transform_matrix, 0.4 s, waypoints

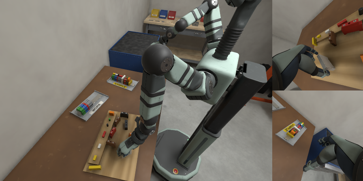R 460 -87 278, 0 0 -100, 100 0 0, 81, tips 13 -10 103, 18 89 104, 3 89 105, -11 90 102. L 234 524 67, -2 0 -100, -47 -88 1, 44, tips 13 -1 105, 12 -77 105, 5 -36 62, -8 -34 55. Base. Camera 72 726 718, 40 -62 -68, -82 -58 5
right matrix: 0.000 1.000 -0.002 0.460 1.000 0.000 -0.002 -0.087 -0.002 -0.002 -1.000 0.278; gripper: 0.081; thumb: 0.013 -0.010 0.103; index: 0.018 0.089 0.104; middle: 0.003 0.089 0.105; ring: -0.011 0.090 0.102
left matrix: 0.882 -0.471 -0.018 0.234 -0.471 -0.882 -0.004 0.524 -0.014 0.012 -1.000 0.067; gripper: 0.044; thumb: 0.013 -0.001 0.105; index: 0.012 -0.077 0.105; middle: 0.005 -0.036 0.062; ring: -0.008 -0.034 0.055
base: 0.000 0.000 0.000

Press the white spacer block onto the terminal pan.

left matrix: 0.883 -0.469 -0.018 0.233 -0.469 -0.883 -0.005 0.524 -0.014 0.013 -1.000 0.059; thumb: 0.012 -0.001 0.105; index: 0.012 -0.078 0.105
